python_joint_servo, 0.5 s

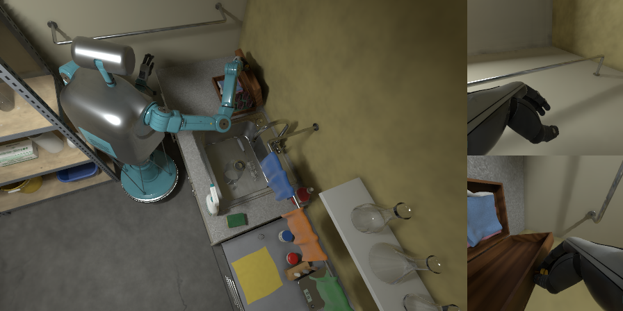R joints 61 50 -26 93 44 -64 -48, 651 -417 262, 63 -54 -56, 66 75 0, 8, tips 18 34 124, 20 56 125, 4 58 125. L joints -6 4 -41 124 63 46 -93, 428 97 191, 97 21 -11, -11 -2 -99, 34, tips 15 -22 124, 21 -71 126, 4 -71 126. Torso joints 341. Base. Camera -371 -678 1278, 42 6 -91, 45 -88 15
right.servo_j([1.071, 0.871, -0.460, 1.621, 0.771, -1.122, -0.837])
right.gripper.move(0.008)
right.move_thumb(0.018, 0.034, 0.124)
right.move_index(0.020, 0.056, 0.125)
right.move_middle(0.004, 0.058, 0.125)
left.servo_j([-0.100, 0.067, -0.717, 2.156, 1.101, 0.800, -1.615])
left.gripper.move(0.034)
left.move_thumb(0.015, -0.022, 0.124)
left.move_index(0.021, -0.071, 0.126)
left.move_middle(0.004, -0.071, 0.126)
torso.move(0.341)
base.move(0.000, 0.000, 0.000)

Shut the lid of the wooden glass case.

right.servo_j([0.956, 0.918, -0.450, 1.827, 0.670, -1.136, -0.711])
right.gripper.move(0.000)
right.move_thumb(0.008, 0.058, 0.113)
right.move_index(0.020, 0.042, 0.119)
right.move_middle(0.004, 0.049, 0.121)
left.servo_j([-0.102, 0.070, -0.717, 2.159, 1.100, 0.801, -1.613])
left.move_thumb(0.015, -0.023, 0.124)
left.move_middle(0.004, -0.070, 0.126)
